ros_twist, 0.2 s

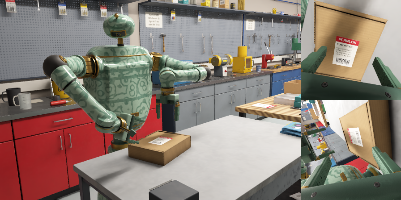R 393 -161 162, -17 89 -43, 8 -42 -90, 87. L 345 64 174, 3 -5 -100, 97 26 2, 98. Base. Camera 1315 -855 525, -75 63 -19, 65 76 -4

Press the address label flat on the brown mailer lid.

right_twist: {linear: {x: 0.009, y: -0.052, z: 0.055}, angular: {x: 0.12, y: 0.04, z: 0.00}}
right_gripper: {position: 0.097}
left_twist: {linear: {x: 0.015, y: 0.116, z: 0.059}, angular: {x: 0.03, y: -0.03, z: -0.01}}
left_gripper: {position: 0.103}
cmd_vel: {linear: {x: 0.000, y: 0.000}, angular: {z: 0.00}}
